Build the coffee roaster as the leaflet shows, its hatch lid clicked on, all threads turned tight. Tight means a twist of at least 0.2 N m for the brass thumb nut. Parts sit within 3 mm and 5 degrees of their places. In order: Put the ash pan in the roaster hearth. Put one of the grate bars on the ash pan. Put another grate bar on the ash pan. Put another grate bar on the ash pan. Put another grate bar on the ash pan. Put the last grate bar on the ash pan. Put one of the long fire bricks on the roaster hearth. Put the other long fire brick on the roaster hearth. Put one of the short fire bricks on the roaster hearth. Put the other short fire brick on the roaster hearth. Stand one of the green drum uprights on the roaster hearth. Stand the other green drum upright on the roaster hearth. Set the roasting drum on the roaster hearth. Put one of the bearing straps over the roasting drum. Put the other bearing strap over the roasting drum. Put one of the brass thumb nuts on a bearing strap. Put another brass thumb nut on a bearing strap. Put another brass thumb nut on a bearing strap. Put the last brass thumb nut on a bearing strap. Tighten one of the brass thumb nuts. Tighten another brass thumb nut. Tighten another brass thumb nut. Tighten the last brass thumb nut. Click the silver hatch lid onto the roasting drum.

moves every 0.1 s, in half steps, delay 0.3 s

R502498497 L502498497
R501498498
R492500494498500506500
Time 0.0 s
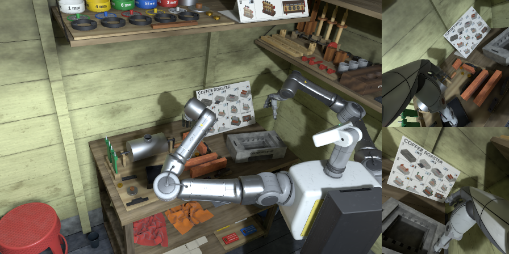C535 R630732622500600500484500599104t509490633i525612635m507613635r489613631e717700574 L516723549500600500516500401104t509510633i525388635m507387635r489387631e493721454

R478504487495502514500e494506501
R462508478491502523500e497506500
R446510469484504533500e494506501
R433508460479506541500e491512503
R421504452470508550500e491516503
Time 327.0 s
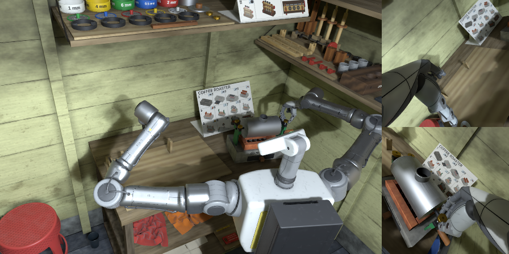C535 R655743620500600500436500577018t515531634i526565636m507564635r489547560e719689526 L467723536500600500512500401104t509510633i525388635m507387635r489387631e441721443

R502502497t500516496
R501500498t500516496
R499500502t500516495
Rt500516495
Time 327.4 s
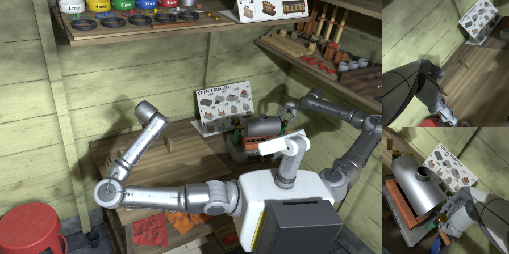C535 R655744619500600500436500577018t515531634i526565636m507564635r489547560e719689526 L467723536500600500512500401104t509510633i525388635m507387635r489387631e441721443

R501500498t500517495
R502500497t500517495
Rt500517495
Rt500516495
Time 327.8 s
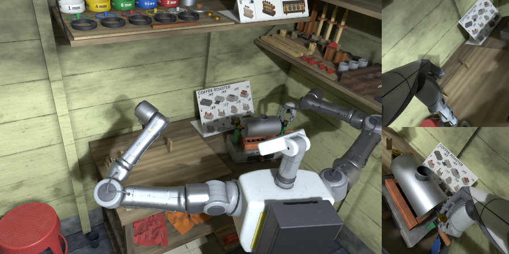C535 R655745620500600500436500577018t515531634i526565636m507564635r489547560e719689526 L467723536500600500512500401104t509510633i525388635m507387635r489387631e441721443

Rt500517495
Rt500516496
R501500498t500515496m500496499
R501504498t500515496
R501506498500504500500t500515496i498490497
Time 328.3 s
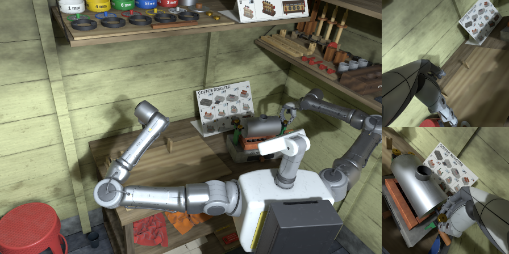C535 R655745619500600500436500577017t515531634i526565636m507564635r489547560e719689526 L467723536500600500512500401104t509510633i525388635m507387635r489387631e441721443

R501506498500512500500t500514497
R501502498500540500500t500514497m500497499
R502502497500572500500t500515496i498491497
R500502497500590500500t500515496
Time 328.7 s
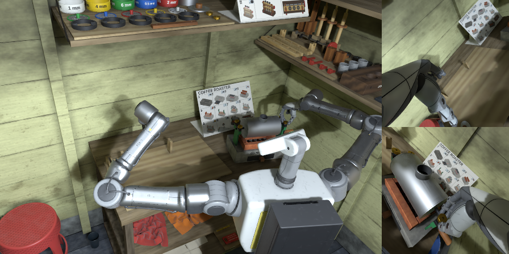C535 R655746619500600500437500578018t515531634i526565636m507564636r489547560e719690526 L467723536500600500512500401104t509510633i525388635m507387635r489387631e441721443

R500502497502596501500t500515496
R500502500503596500500t500514496e458492536
R500502500501598498500t500514496
R500502500501598498500t500515496
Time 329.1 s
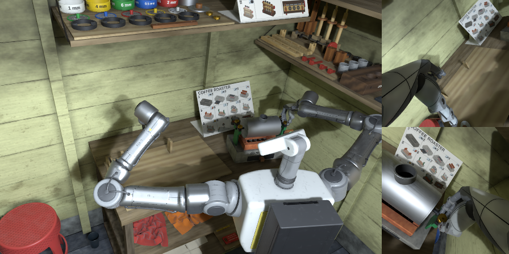C535 R655746619500600499487501599018t515530634i526565636m507564636r489547560e717688528 L467723536500600500512500401104t509510633i525388635m507387635r489387631e441721443

R500502500501596498500t500515496e423496554
R498500499500568497500t500515496
R498502499500530497500t500515496
R501502498t500515496
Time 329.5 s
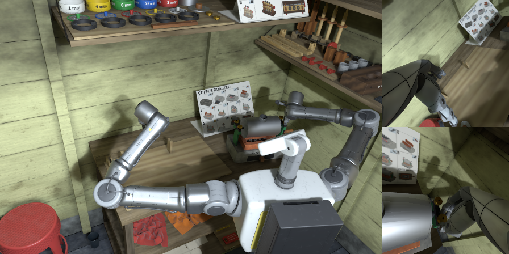C535 R656746619499600500556500583018t515530634i525565636m507564635r489547560e705686537 L467723536500600500512500401104t509510633i525388635m507387635r489387631e441721443

Rt500515496i499492497
Rt500515496
Rt500515496
Rt500514496 L503500502500498497500
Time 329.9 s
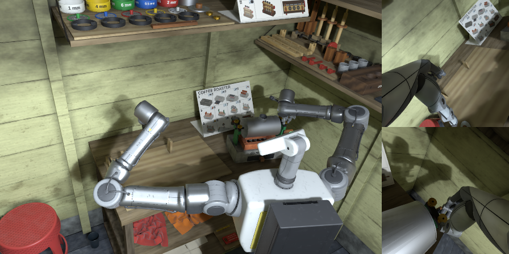C535 R655746619500600501573499568018t515530634i525565636m507564636r489547560e702686539 L467723536500600500512500401104t509510633i525388635m507387635r489387631e441721443

Rt500514496 L507504507499498494500e501502513
Rt500514496 L512508514499496492500e499512519
Rt500514496 L516514519498494486500e501516527
Rt501514496m499497498 L522516525495494482500e502518536
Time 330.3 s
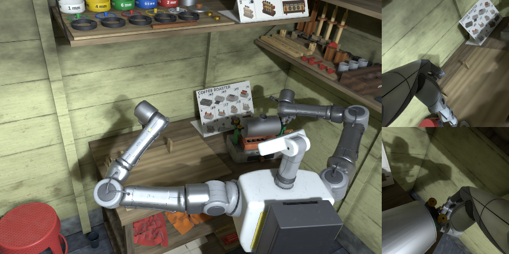C535 R655746619501600500573499568018t515530634i526565635m508564636r489547560e701685539 L468724537502600499513499401104t509510633i525388635m507387635r489387631e441722444

Rt501514496 L527514531497492481500e505516545
Rt501514496 L535520537495490479500e506520551
Rt501514497 L545522544493490478500e508520559
Rt501514497 L555518551490492476500e511518568
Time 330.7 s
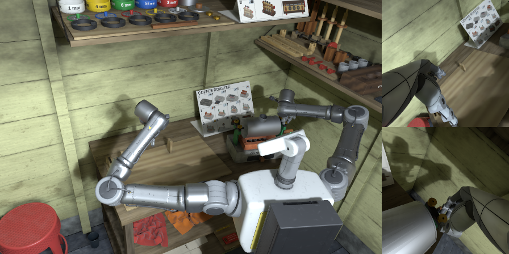C535 R655746619501600500573499568018t515530634i526565635m507564635r489547560e701686539 L472727542513599497517495402104t509510633i525388635m507387635r489387631e441724448

Rt500514497 L564516555489492478500e515514576
Rt501514497 L575514557488492479500e521510585
Rt501514497 L588512559485492480500e527502594
Rt500514496 L597506560483492483500e534494602
